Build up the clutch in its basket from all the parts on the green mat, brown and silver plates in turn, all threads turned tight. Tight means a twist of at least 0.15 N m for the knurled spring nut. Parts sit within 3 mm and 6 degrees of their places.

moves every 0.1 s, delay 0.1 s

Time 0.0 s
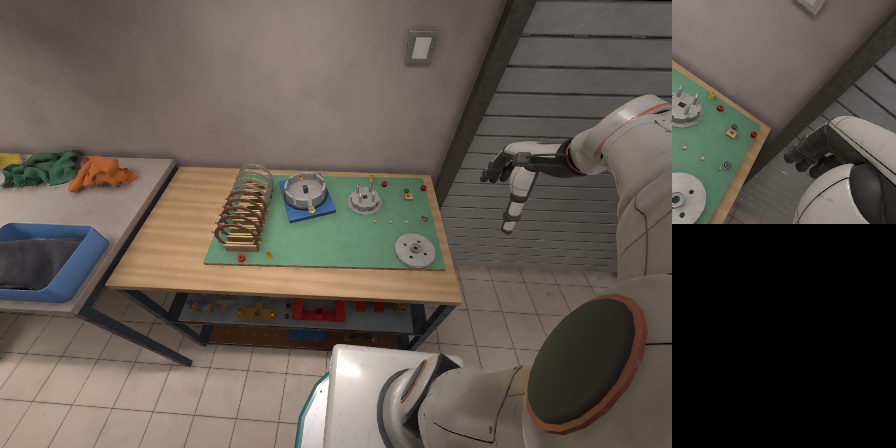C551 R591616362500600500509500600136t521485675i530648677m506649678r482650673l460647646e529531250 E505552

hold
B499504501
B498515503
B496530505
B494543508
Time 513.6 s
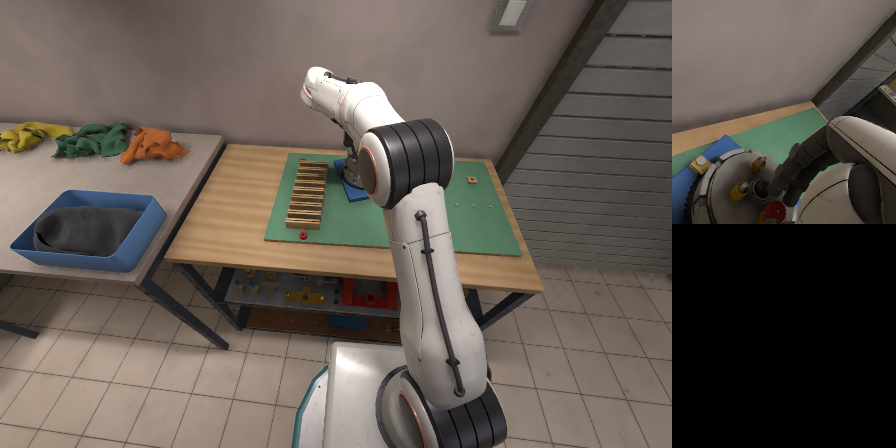C552 R520644431503600501592497538024t521544677i534588678m509589678r486557594l469555584e522558317 E505552

hold
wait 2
R501495499t500496500i500505500m500505500
R500491498500499500500
R498487495500495500500
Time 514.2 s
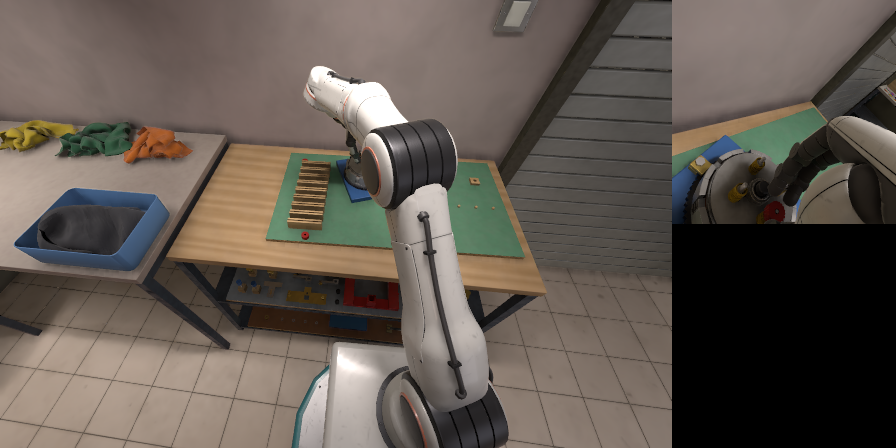C552 R522642430503600501593497537030t521541677i534592678m509593678r486557594l469555584e523558316 E505552

R495486491500490500500
R491487486500483501500
R487489481500477501500
R484493477500472500500
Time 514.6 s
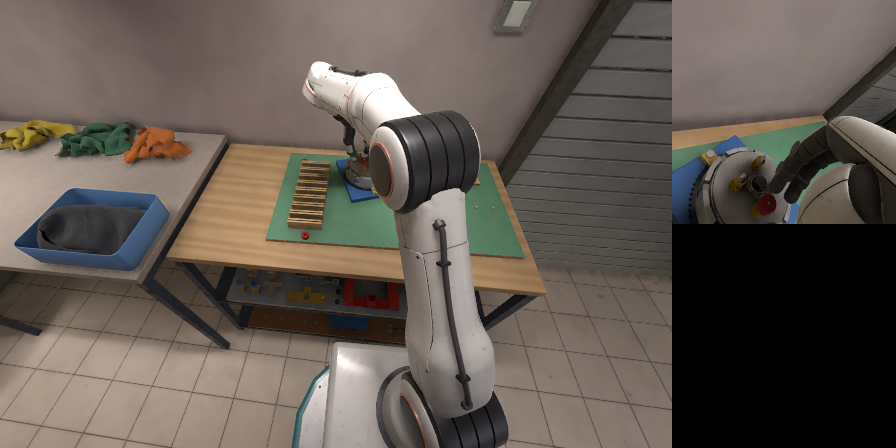C552 R518638426503600501583497555032t521540677i534593678m509594678r486557594l469555584e524552309 E505552

R482497475501469500500
R481499474501468501500
R482499474500468501500
R482499475500468501500
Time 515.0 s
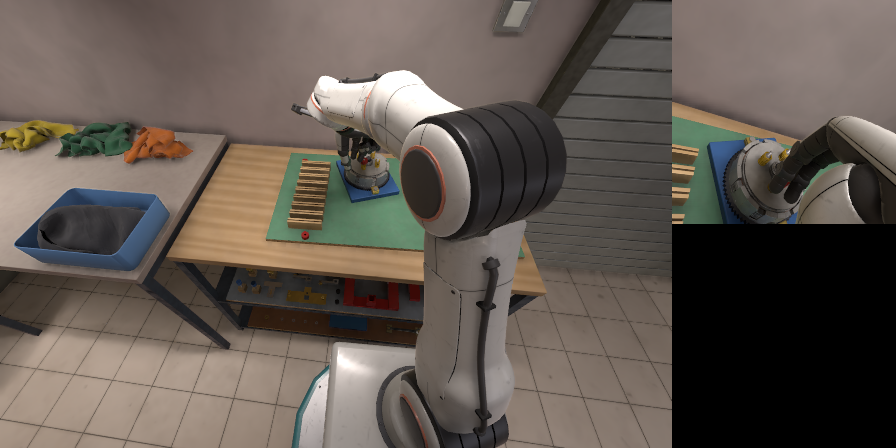C552 R510634418502600503549496587032t521540677i534593678m509594678r486557594l469555584e529538295 E505552

R482499475500468501500
R484498477500471501500
R485499479499474502500
R487499481499476502500
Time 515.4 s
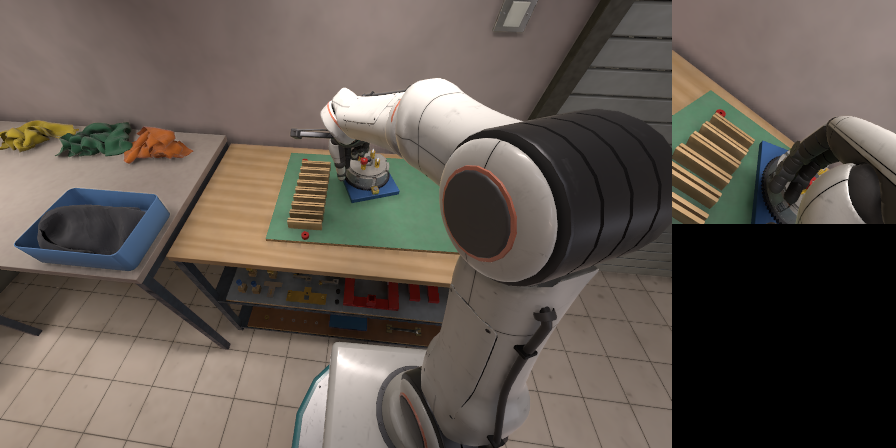C552 R501634407501600503500497600032t521540677i534593678m509594678r486557594l469555584e535532280 E505552

R489499483500478502500
R489499485500480501500
R489499486499481501500
R489499485499480501500
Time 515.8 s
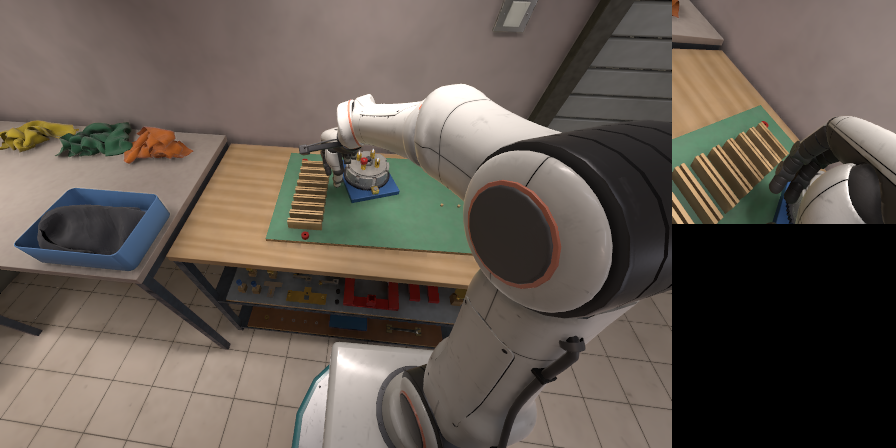C552 R496634400501600503468497595032t521540677i534593678m509594678r486557594l469555584e537531276 E505552

R489499484499480502500
R488499484499479502500
R487499483499477501500
R486499481499475501500
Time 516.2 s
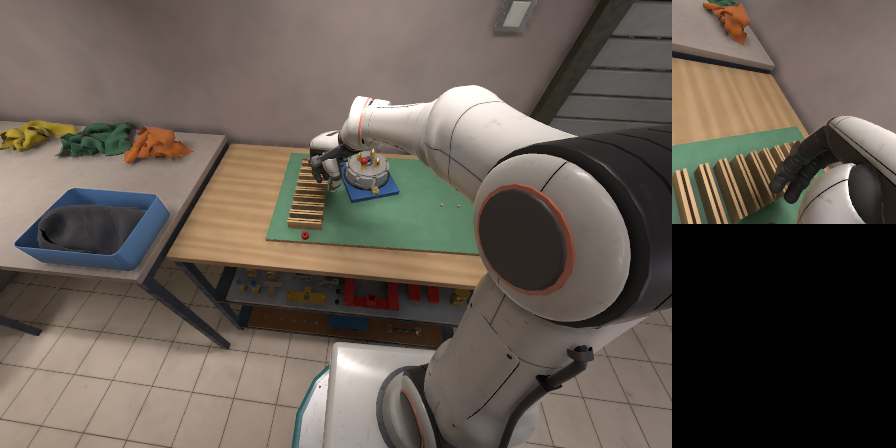C552 R492634394500600503443497582032t521540677i534593678m509594678r486557594l469555584e538530275 E505552

R484499480499473502500
R482499478499470502500
R481500477499469501500
R482503477499469501500
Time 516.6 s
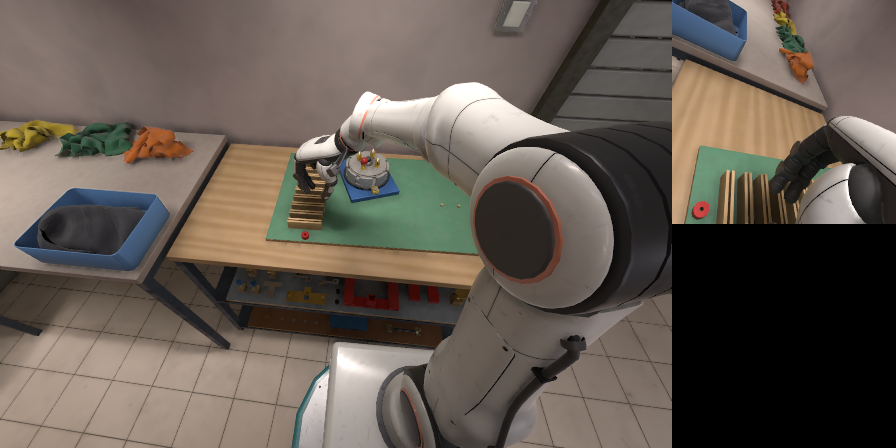C552 R483634384499600503411498546032t521540677i534593678m509594678r486557594l469555584e537531278 E505552

R483509478498470501500
R485517481498474501500
R488527485498480501500
R491534488498485501500
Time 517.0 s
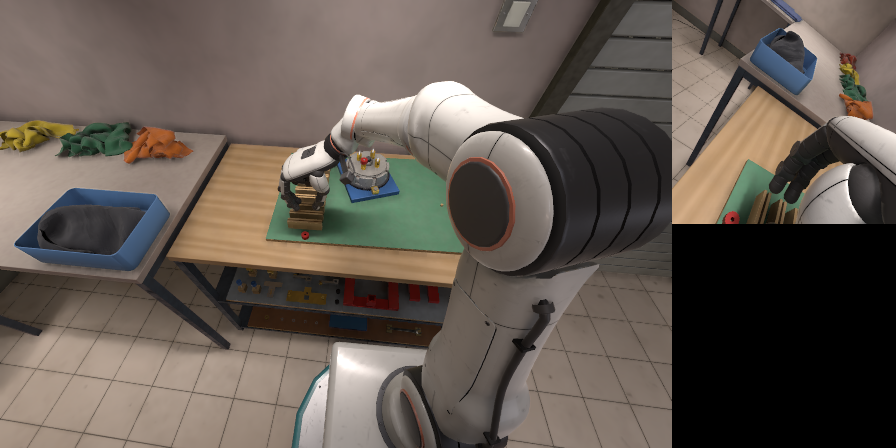C552 R477641375498600502400498509032t521540677i534593678m509594678r486557594l469555584e535533286 E505552

R494535491499490501500
R497530494499494501500
R499522497500497501500
R500512499
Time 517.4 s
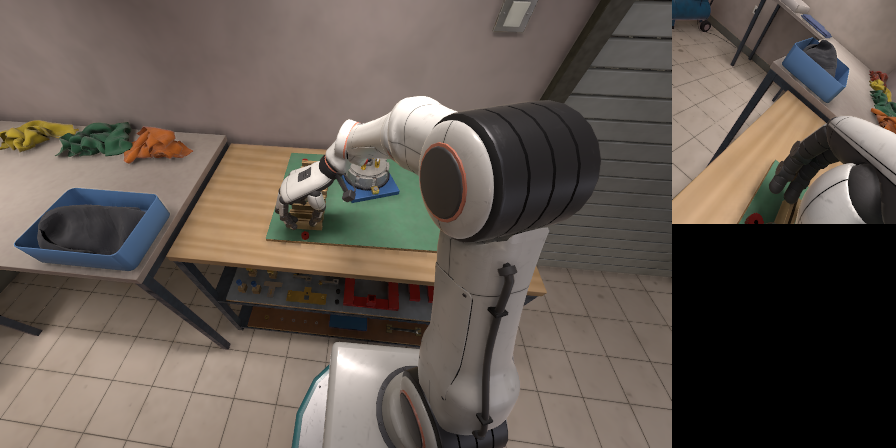C552 R475654373498600500400498498032t521540677i534593678m509594678r486557594l469555584e533536293 E505552

R501505498500499500500
R501501499
hold
hold
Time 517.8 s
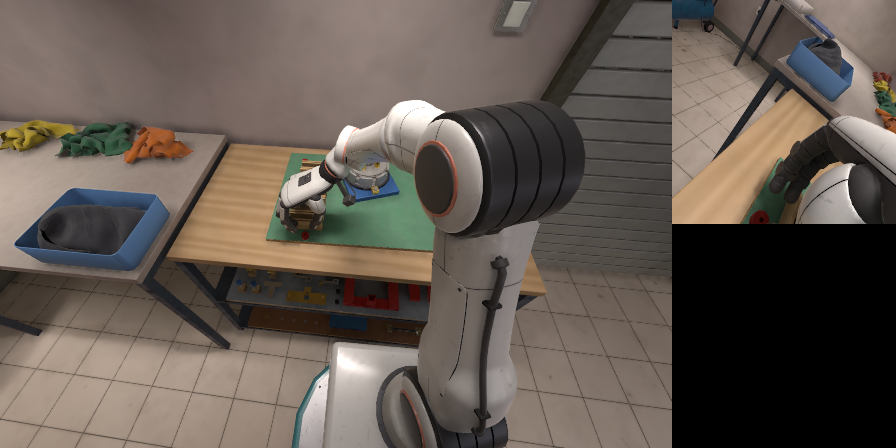C552 R475657373498600500400498497032t521540677i534593678m509594678r486557594l469555584e532537295 E505552

hold
R500501499
R500504499
R500508499
R501511500
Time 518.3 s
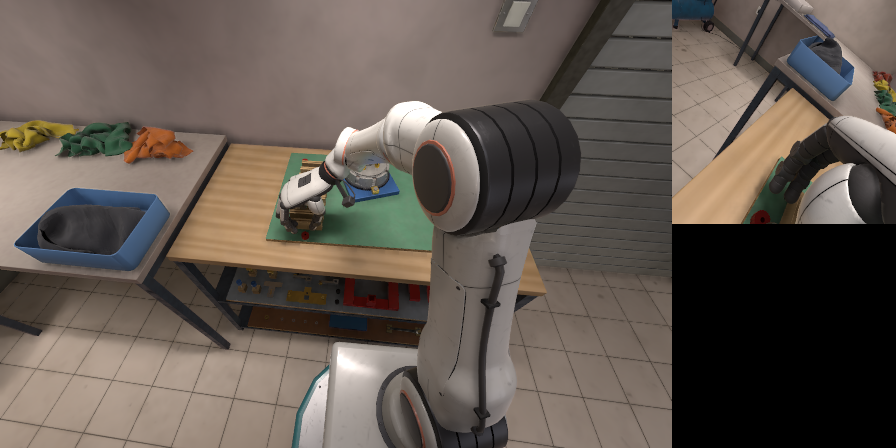C552 R474659373498600500400498497032t521540677i534593678m509594678r486557594l469555584e532538296 E505552

R501514500
R500515500
R500513499
R501510499
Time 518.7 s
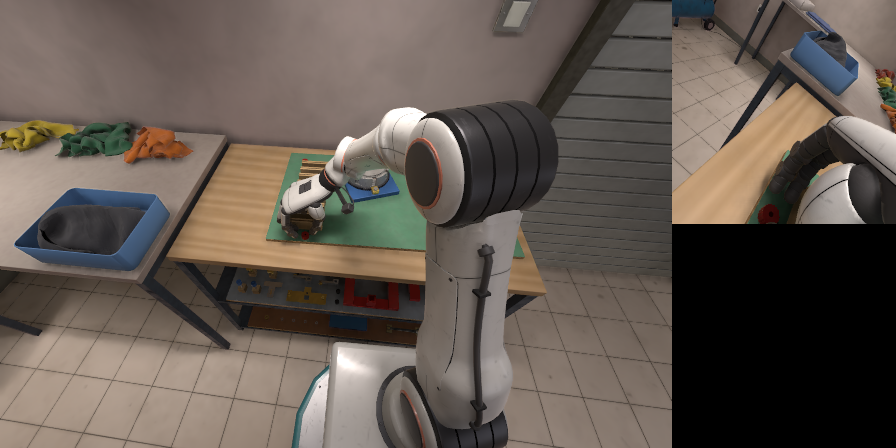C552 R474665373498600500400498497032t521540677i534593678m509594678r486557594l469555584e531540299 E505552

R501506499
R501503499
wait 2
Rt500506500i500495500m500495500
hold
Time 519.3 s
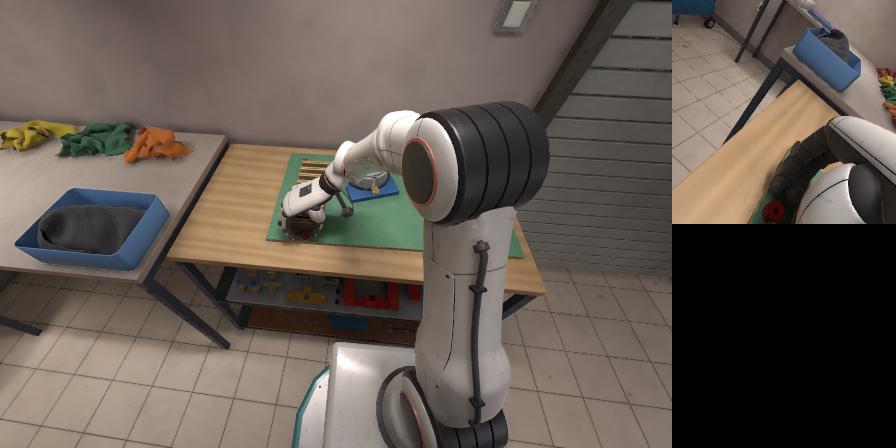C552 R474667373498600500400498497032t521540676i534593678m509594678r486557594l469555584e531540300 E505552

Ri500495500m500495500
Rt500507500i500495500m500495500
Ri500495500m500495500
Rt500508499i500494500m500495500
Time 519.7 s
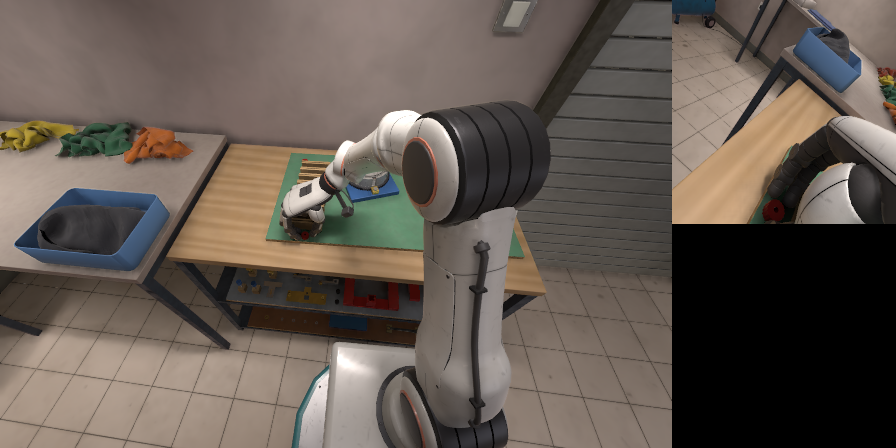C552 R474667373498600500400498497024t521542677i534587678m509587678r486557594l469555584e531540300 E505552

Rt500510499i499494500m500495500
Rt500506499i499499500m500495500
Rm500495500
Rt500509498i500497499m500499500
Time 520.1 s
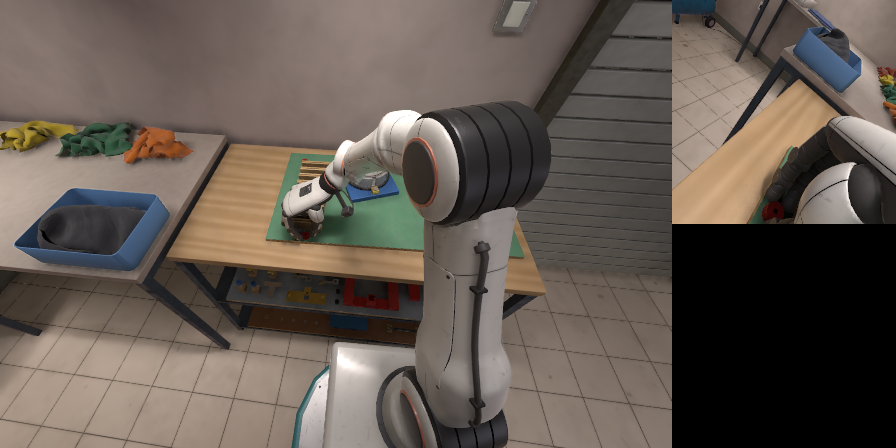C552 R474667373498600500400498497018t521543678i534583679m509581678r486557594l469555584e531540300 E505552

Rt500514497i500494499m500499499r500500498l501500499
Rt501519495i499492498m499497498r500500496l501501496
Rt501521494i498492497m499495497r500500496
Ri498492497m500494497r500500496l501501496
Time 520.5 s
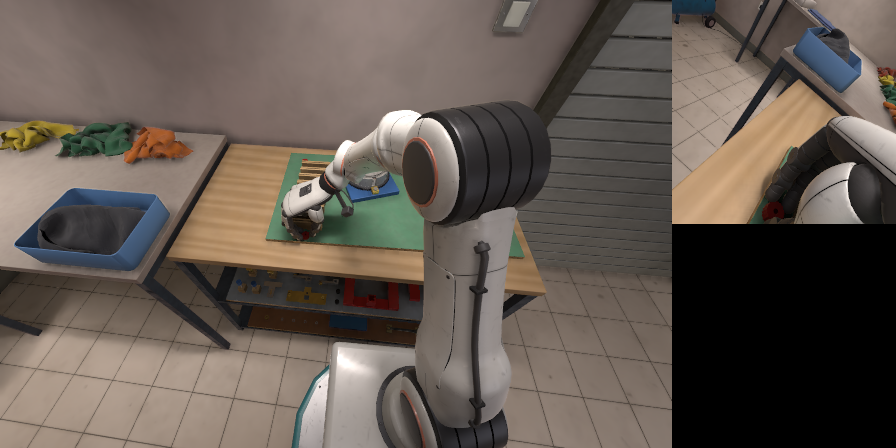C552 R474667373498600500400498497015t521544678i534581679m509580678r486557592l470556582e531540300 E505552

Rt502518495i498491497r500500496l501501497
Rr500501496l501501497
Rr500501496l500501497
hold
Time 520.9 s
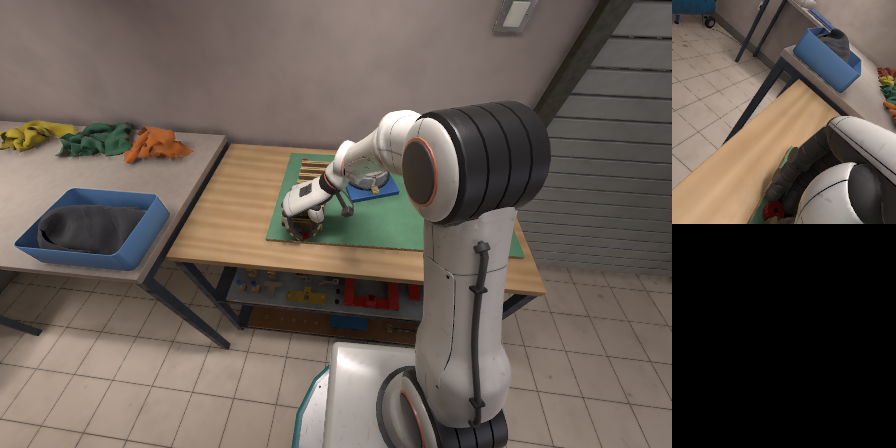C552 R474667373498600500400498497015t521545678i534582679m509580678r486558586l470557577e531540300 E505552

Rr500501496l500501497
R500501499
R500500499r500501496l500501497
R500497499
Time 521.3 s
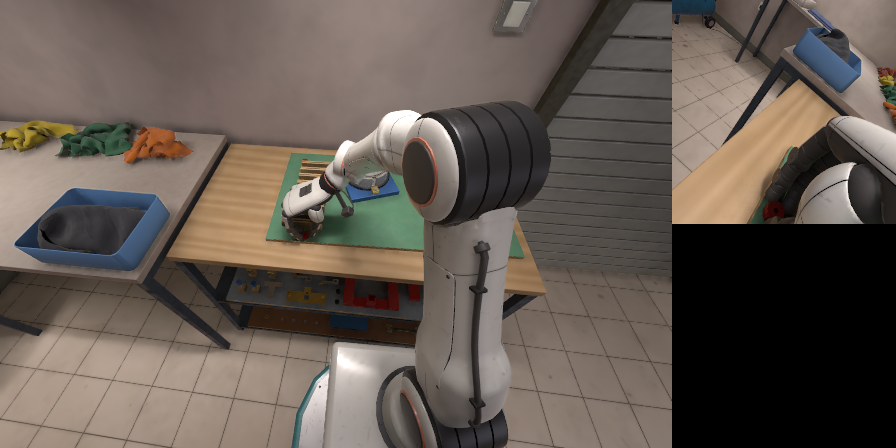C552 R474667373498600500400498497015t521545678i534582679m509580678r486558582l469559574e531540300 E505552

R500492499t503518495r499502498
R500490499
R501490499
R501493499
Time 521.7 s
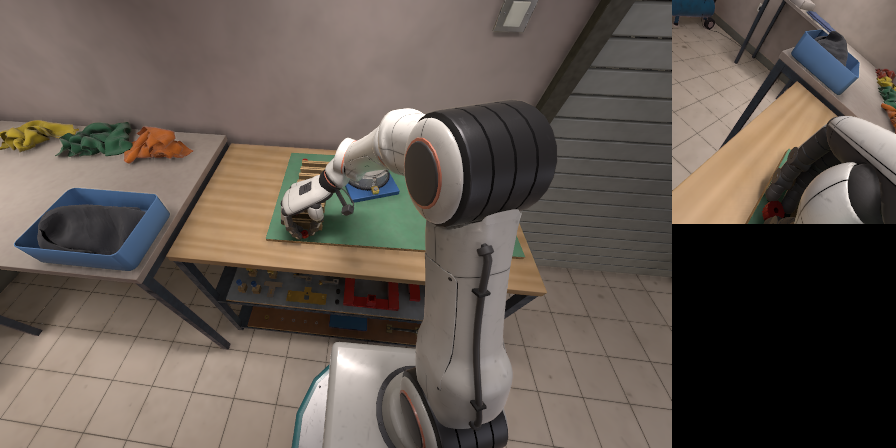C552 R474664373498600500400498497014t521546678i534582679m509580678r486560580l469559572e531539299 E505552

hold
hold
hold
R501495499
R501491499500501500500
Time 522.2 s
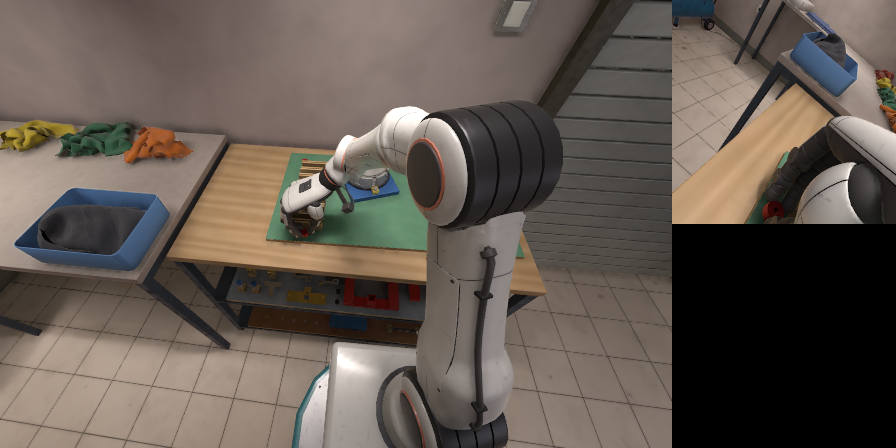C552 R474663373498600500400498497014t521546678i534582679m509580678r485560580l469559572e532539298 E505552

R502485500500502500500
R503482502500503500500
R506482505500506500500
R510484508500509500500
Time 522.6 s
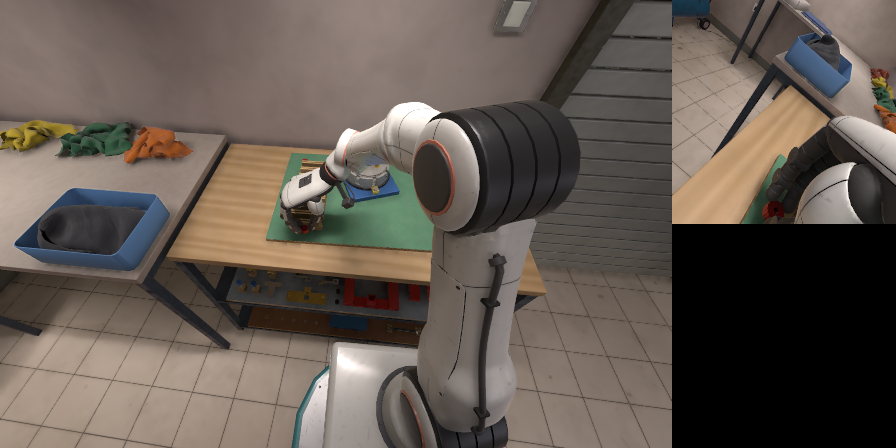C552 R475656374498600500400498501014t521546678i534582679m509580678r485560580l469559572e533537294 E505552

R514488512500513500500
R516491515500517500500
R517494516500518500500
R518494517501518500500
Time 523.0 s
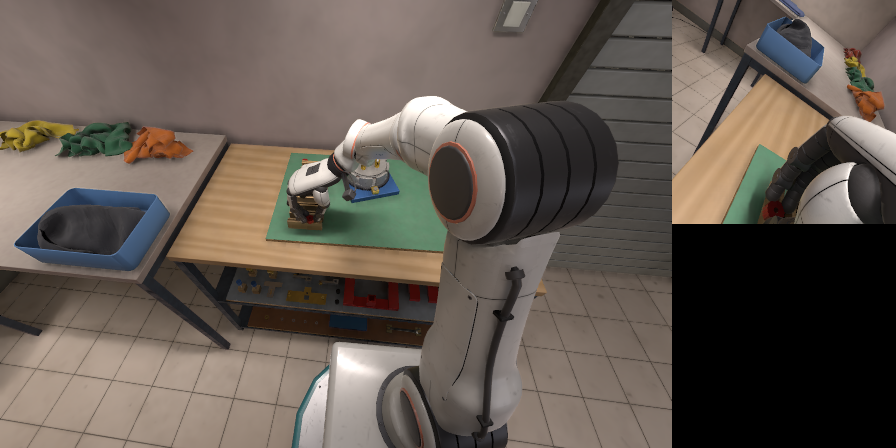C552 R480652379498600500402498519014t521546678i534582679m509580678r485560580l469559572e535535291 E505552

R518494517501518500500
R518494516501518500500
R517494516501518500500
R517494516501518499500
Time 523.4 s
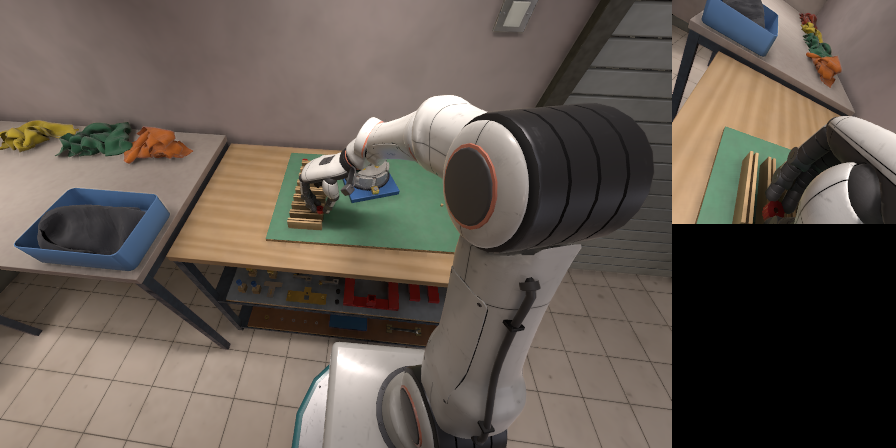C552 R488650388497600501413497549014t521546678i534582679m509580678r485560580l469559572e537534287 E505552

R518494517501518499500
R518494517501518499500
R517494517501518499500t504517495i498490496r500501499
R517494516501518500500
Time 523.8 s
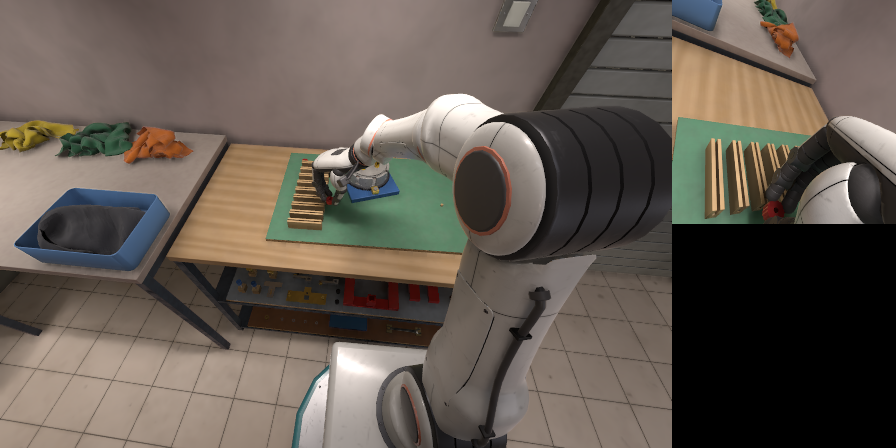C552 R495648395498600501427497569014t521546678i534582679m509580678r485560580l469559572e538533286 E505552

R517494516501518499500
R517494517501518499500
R517494517501518499500
R517494517501518499500
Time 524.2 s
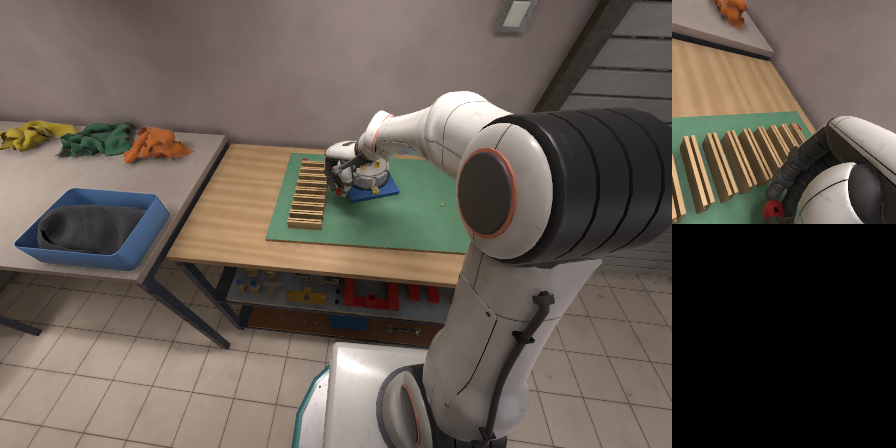C552 R503645404498600502452497588014t522546677i535582678m509580678r486561579l469559572e538533285 E505552

R517494516501518499500
R517493517501518499500
R517490517501518499500
R517488516500518499500
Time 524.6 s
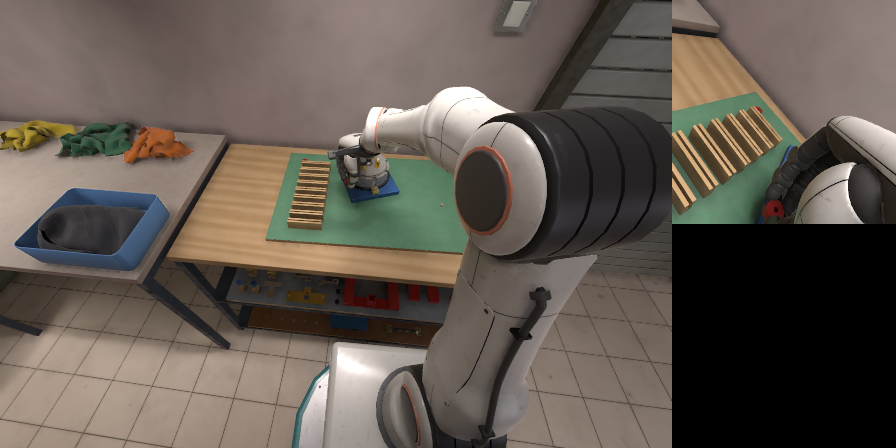C552 R511643412498600503478497598014t522546677i535582678m509580678r486561579l469559572e538534287 E505552

R517486516500518498500
R517485517500518498500
R517486518501519498500
R518488517501519498500
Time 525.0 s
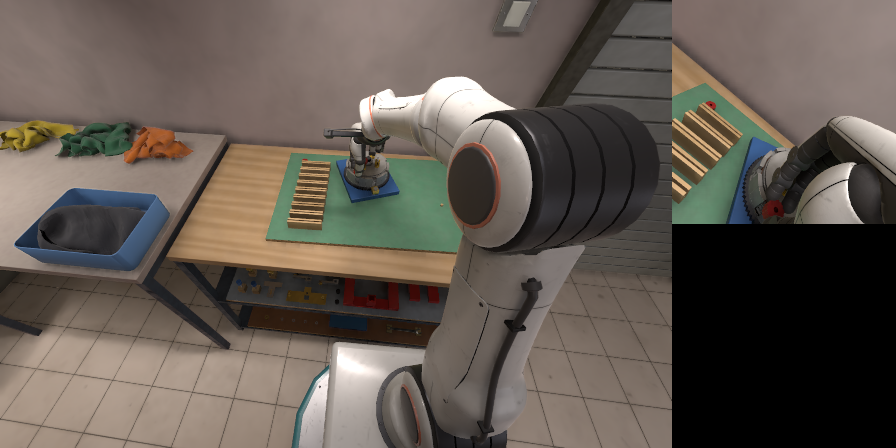C552 R518637419499600502506498600014t522546677i535582678m509580678r486561579l469559572e537535290 E505552

R518492517500518499500
R518496517500518499500
R518499517500518498500
R517499516501518498500
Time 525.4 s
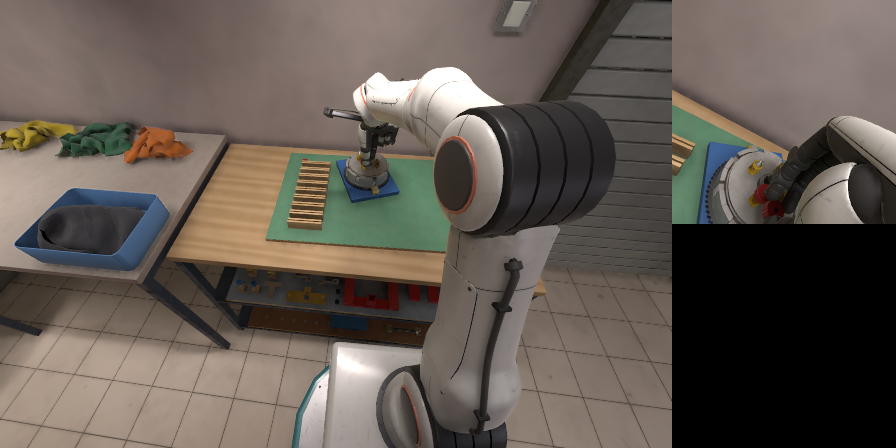C552 R525634426500600502530498595014t522546677i535582678m509580678r486561579l469559572e536537295 E505552

R516500516501517499500
R515501515500516499500
R513502512500513499500
R509503508500510499500
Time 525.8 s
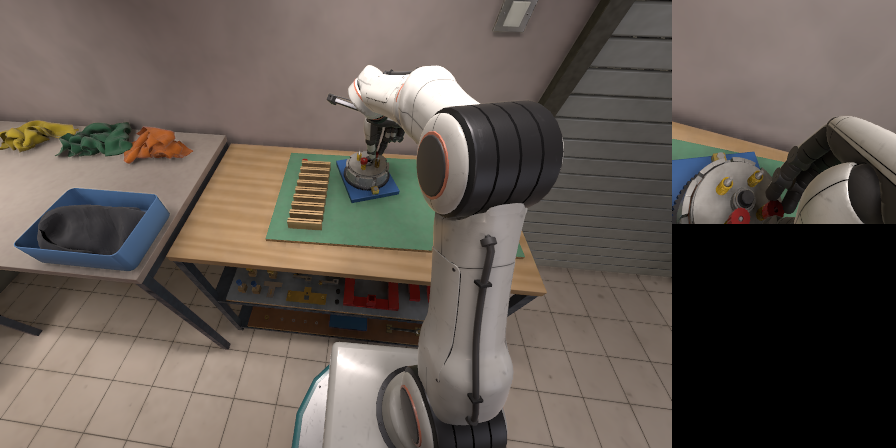C552 R532635434500600502554498584014t522546677i535582678m509580678r486561579l469559572e535541303 E505552

R505503504500506499500
R502503501
hold
R501500499500500499500
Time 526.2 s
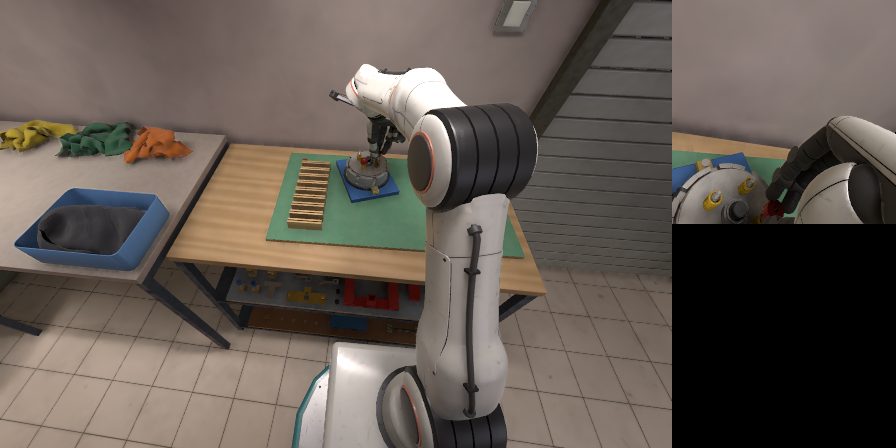C552 R534639434501600502562498578014t522546677i535582678m509580678r486561579l469559572e534547305 E505552

hold
hold
R501500499
R502501499t502516496i497489496m499494497
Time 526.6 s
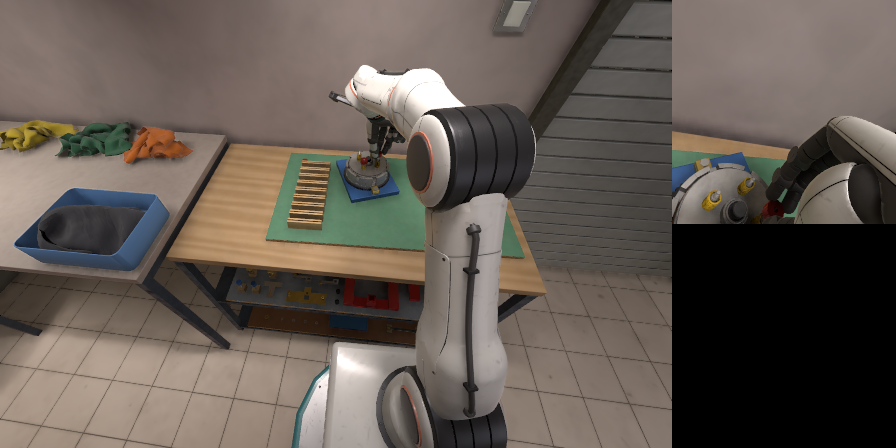C552 R534639434502600502562497578014t522546677i535582678m509580678r486561579l469559572e534547305 E505552

R502503498
R502504498501500501500
R502504499
R502503499
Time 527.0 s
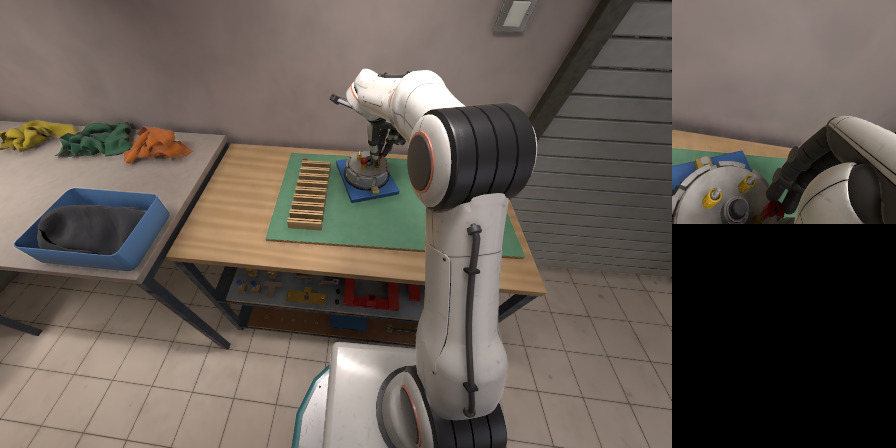C552 R535641434501600503562497578014t522545678i534582678m509580677r486561579l469559572e534547305 E505552

R501504498
R501505498
R501504499
R501502499
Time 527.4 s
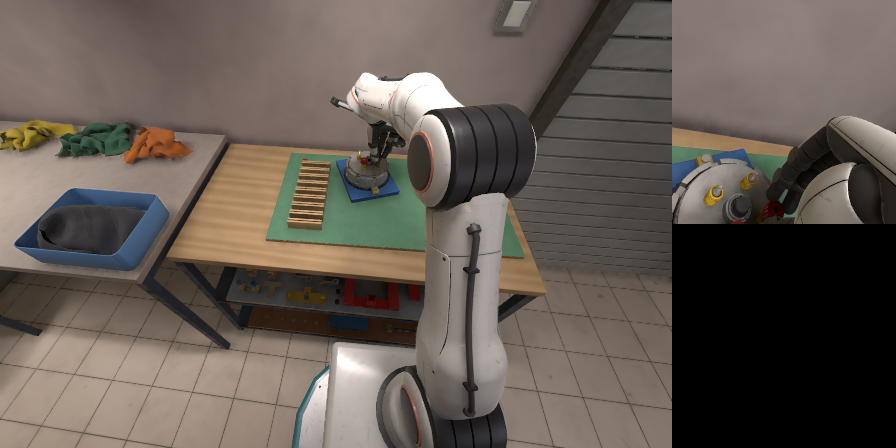C552 R535643434501600503562497578014t522545678i534582678m509579677r486561579l469559572e534547305 E505552

R501502499
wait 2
Rt501513497i498492498m500497499
R501502499t500505499i499497499m500499500
Rt500499500i500501500m500501500
Rt500499500i500501500m500501500
Rt500499500i500502500m500502500
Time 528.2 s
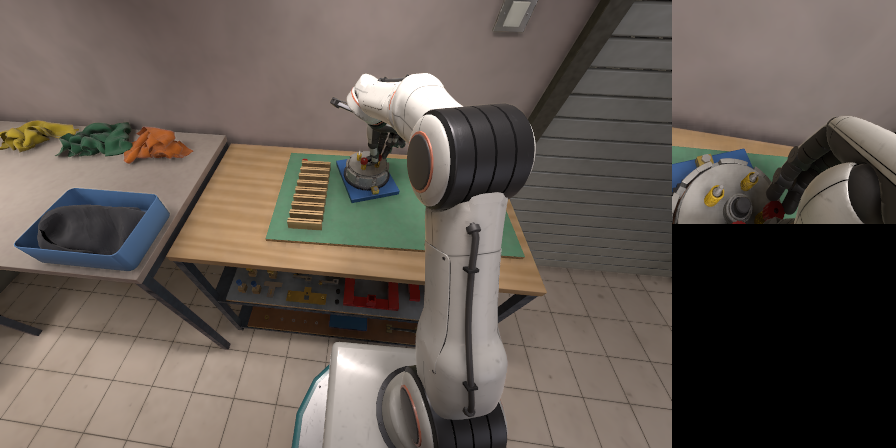C552 R535641436501600503562497578018t521543678i534583678m509580677r486561579l469559572e534545308 E505552

Rt500498500i500502500m500503500
R501499499t500496499i500506499m500507500r500499502l500499502
Rt500497499i500506500m500508501
Rt500500499r500497508l501497507
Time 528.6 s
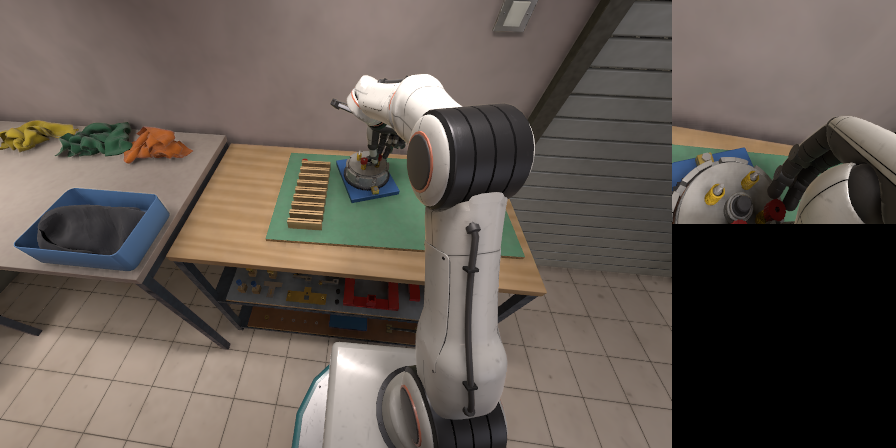C552 R535644434501600503562497578027t521540677i534589678m509587677r486560581l469558574e534547306 E505552

Rt500502499r500498506l501498505
Rt500503500m500501500l502497505
Rt500502500r500500503l501498504
hold
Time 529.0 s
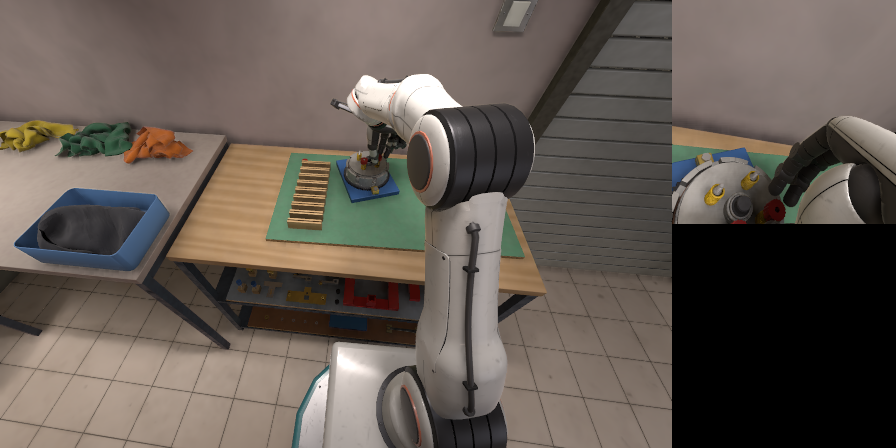C552 R535644434501600503562497578027t521542677i534590678m509590678r486558588l470554580e534547306 E505552

Rr500500503
Rr500500503l501501502
R501498499r500500503
R501495499r500500503l500501502
R500491500
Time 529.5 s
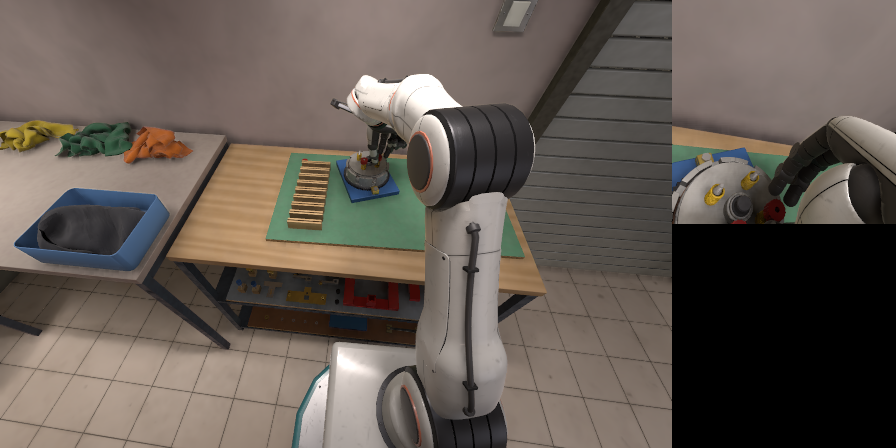C552 R535644434501600503562497578027t521542677i534590678m509590678r486558592l470555584e534547305 E505552

R500487501501500499500
R501486503502500498500
R501489508505500496500
R501492512507500494500
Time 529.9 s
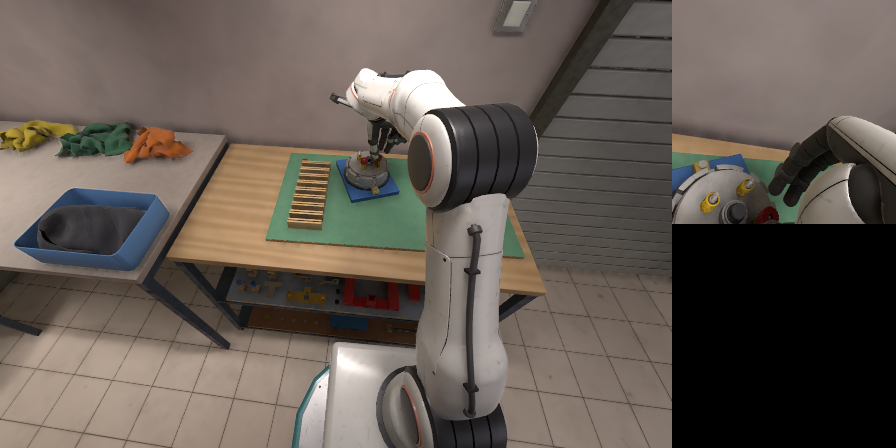C552 R535639435503600504562495578027t521542677i534590678m509590678r486558594l470555585e534547305 E505552

R500495511506500494500
R501497507505500496500
R501504503503500498500
R502510501501500499500
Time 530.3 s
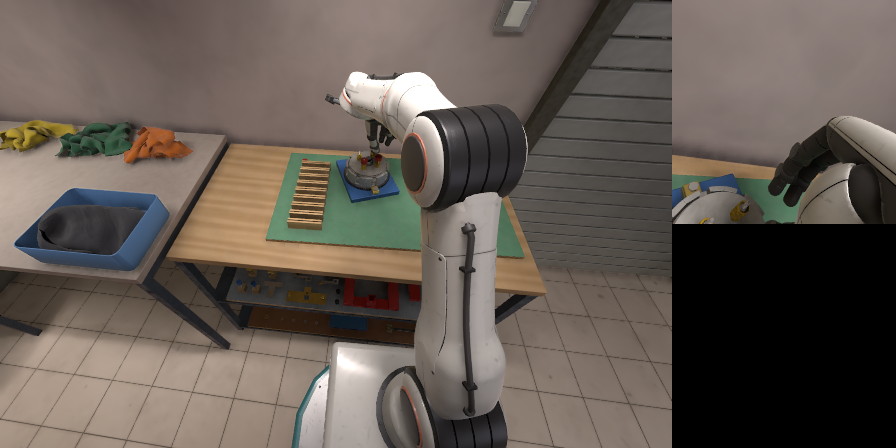C552 R536637440511599513561483577027t521542677i534590678m509590678r486558594l470555585e532548306 E505552

R504509503
R508503504
R511503501
R513503496t501500500
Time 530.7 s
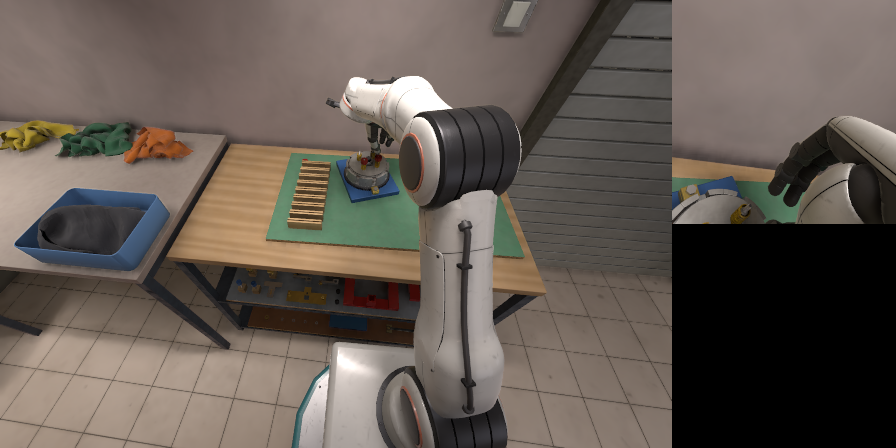C552 R538637444511598514561482577026t521543676i534590678m509590678r486558594l470555585e533546310 E505552

R511501491
R508499488t499498500
R504499487
R499500488t498495501
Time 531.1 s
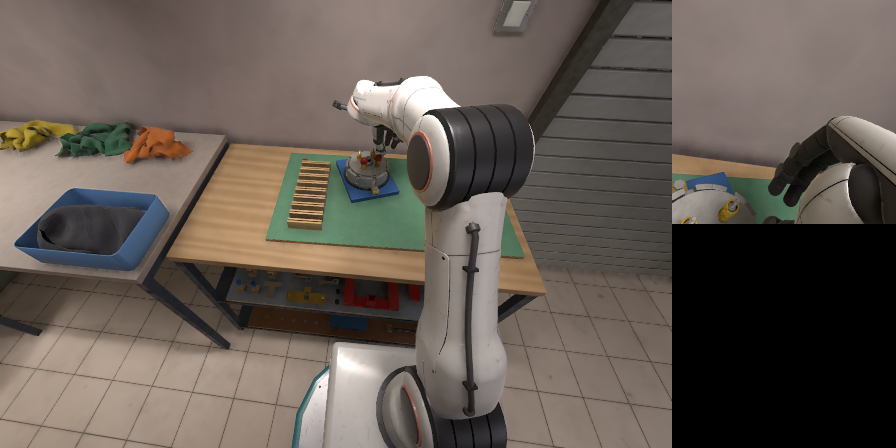C552 R541640439511598514561482577022t523546676i534590678m509590678r486558594l470555585e534546304 E505552

R494500490
R490500493t500493502
R489499498
R488499503t502496501
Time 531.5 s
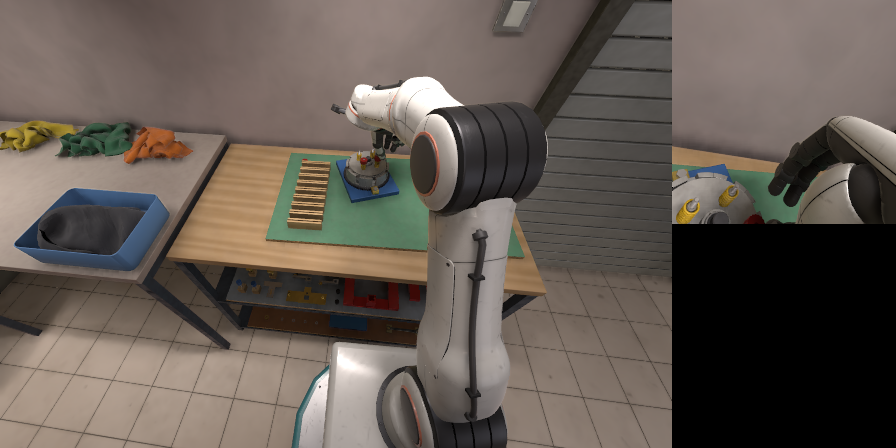C552 R539637438511598514561482577026t519543676i534590678m509590678r486558594l470555585e534542305 E505552

R490500507
R493500510t504499501
R497496512
R501492511t505502500
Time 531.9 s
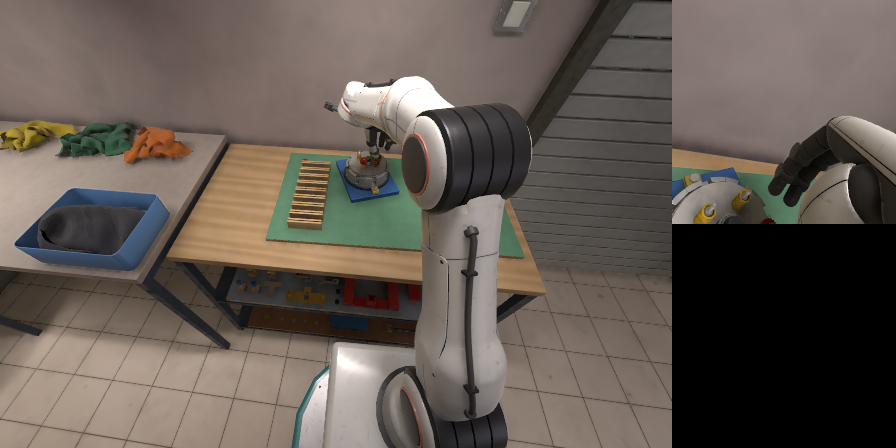C552 R535637441511598513561483577031t519538678i534590678m509590678r486558594l470555585e532545308 E505552

R503492506t504505499
R504495501t502508498
R503504498t499503499
R502509499
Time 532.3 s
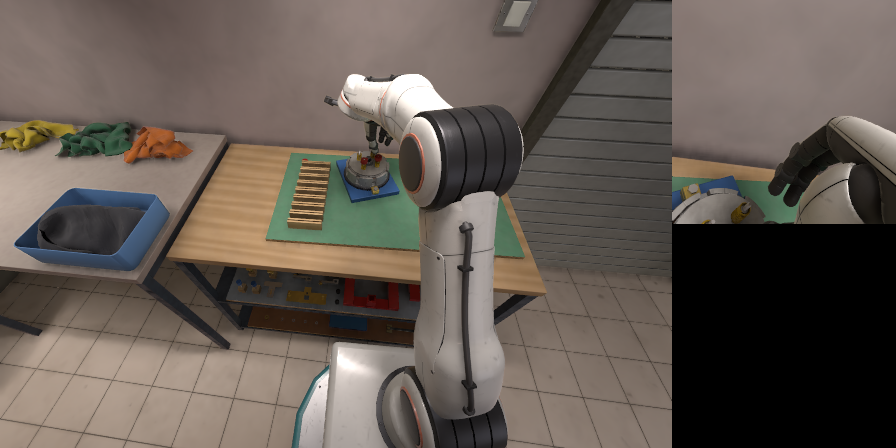C552 R535638440511598513561483577028t523541677i534590678m509590678r486558594l470555585e532548306 E505552

R504507502t498500500
R508503504
R512503502
R513503497
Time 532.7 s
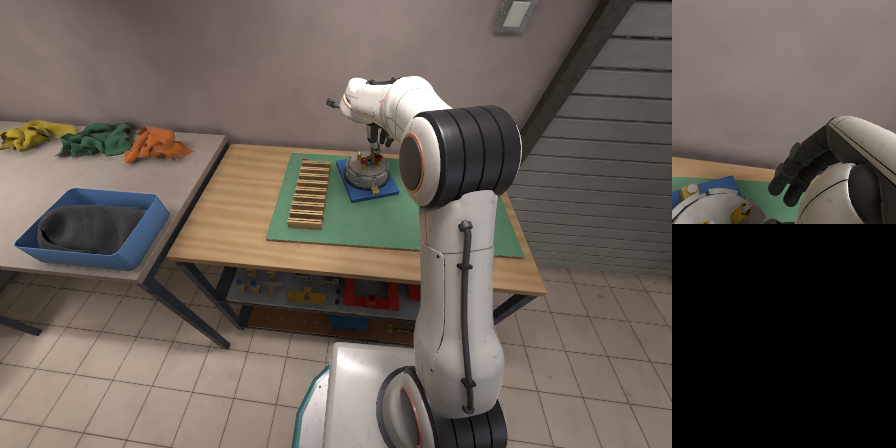C552 R538637444511598514561483577025t521543676i534590678m509590678r486558594l470555585e533546310 E505552

R511502492
R508499488
R504499487t498497501
R499500487t498495501
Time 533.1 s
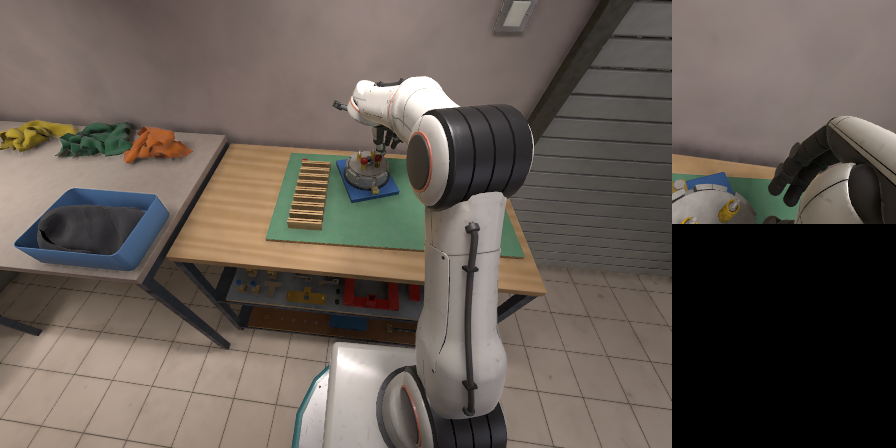C552 R542640439511598514561482577023t522546676i534590678m509590678r486558594l470555585e534546304 E505552

R494500490t498494501
R491499494
R488499498t501495501
R488500502
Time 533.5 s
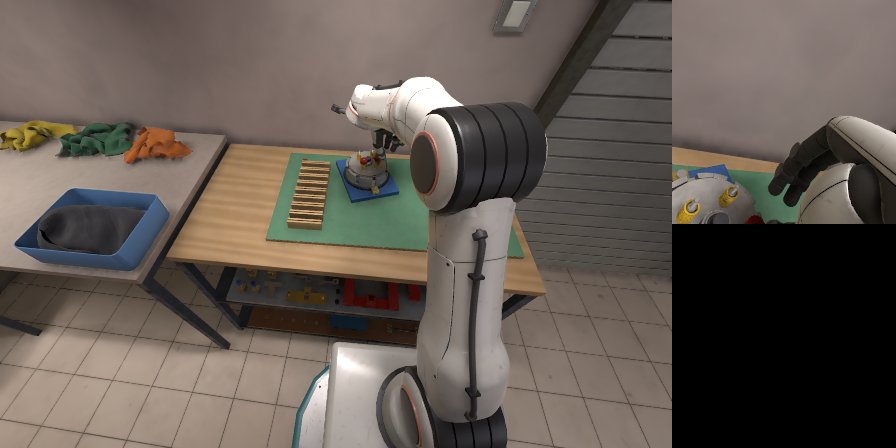C552 R539638438511598514561482577026t519543676i534590678m509590678r486558594l470555585e534542305 E505552

R490500507t503497501
R493500510
R497496511t504500501
R501492510t505502500
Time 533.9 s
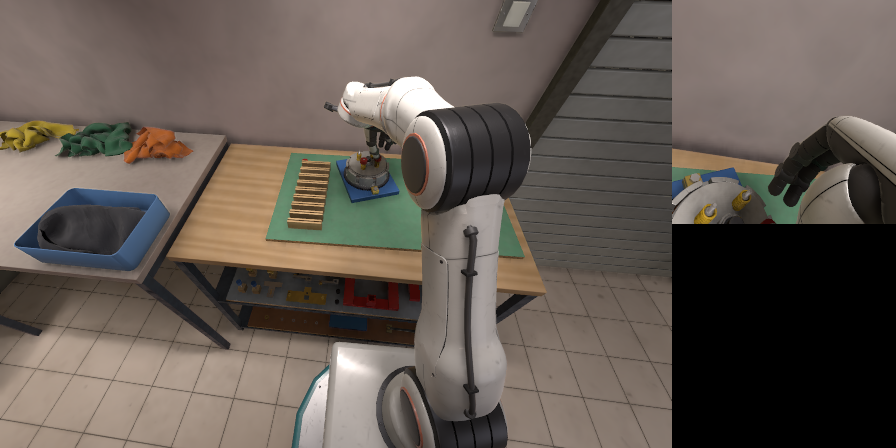C552 R535637441511598513561483577031t518538677i534590678m509590678r486558594l470555585e532545308 E505552

R504492506t505505499
R504495502t503508498
R503504499t499503499
R502509499
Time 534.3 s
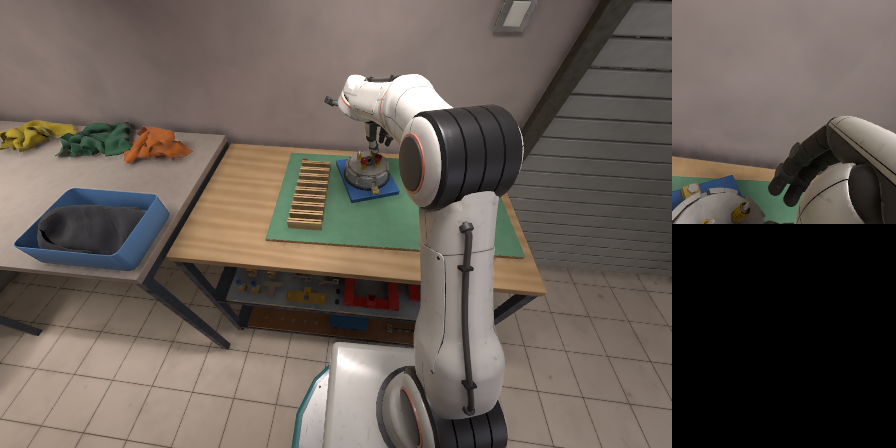C552 R536638441511598513561482577027t523542677i534590678m509590678r486558594l470555585e532548306 E505552

R504507502
R508504504
R512504501
R513504496t500499501
